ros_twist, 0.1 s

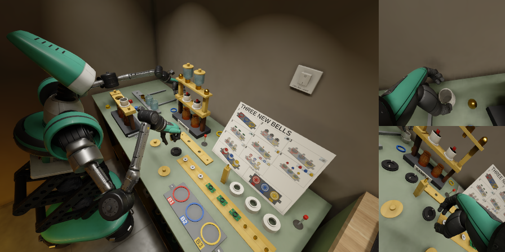R 464 -341 870, 0 -1 -100, 100 7 0, 28, tips 15 25 124, 24 69 125, 6 68 126, -10 40 66, -21 39 60. L 800 67 844, 11 -40 -91, -97 -26 -1, 60, tips 15 -9 124, 24 -84 125, 6 -84 126, -10 -40 66, -21 -39 60. Base. Camera 160 -861 1443, 49 61 -62, 80 -60 4

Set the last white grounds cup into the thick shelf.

right_twist: {linear: {x: 0.000, y: 0.000, z: 0.000}, angular: {x: 0.00, y: 0.00, z: 0.00}}
right_gripper: {position: 0.028}
right_thumb: {thumb_x: 0.000, thumb_y: 0.000, thumb_z: 0.000}
right_index: {index_x: 0.000, index_y: 0.000, index_z: 0.000}
right_middle: {middle_x: 0.000, middle_y: 0.000, middle_z: 0.000}
right_ring: {ring_x: 0.000, ring_y: 0.000, ring_z: 0.000}
right_little: {little_x: 0.000, little_y: 0.000, little_z: 0.000}
left_twist: {linear: {x: -0.009, y: -0.002, z: -0.076}, angular: {x: 0.05, y: 0.03, z: 0.00}}
left_gripper: {position: 0.050}
left_thumb: {thumb_x: 0.000, thumb_y: 0.000, thumb_z: 0.000}
left_index: {index_x: 0.000, index_y: 0.000, index_z: 0.000}
left_middle: {middle_x: 0.000, middle_y: 0.000, middle_z: 0.000}
left_ring: {ring_x: 0.000, ring_y: 0.000, ring_z: 0.000}
left_little: {little_x: 0.000, little_y: 0.000, little_z: 0.000}
cmd_vel: {linear: {x: 0.000, y: 0.000}, angular: {z: 0.00}}
